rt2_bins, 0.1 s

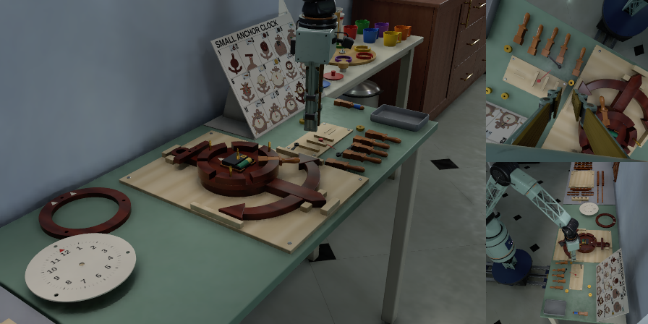R 809 -239 104, 0 1 -100, -33 94 1, 29. Base. Camera 175 898 657, 53 -71 -46, -80 -60 -1

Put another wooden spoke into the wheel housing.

0 122 106 124 129 126 116 213 128 128 128
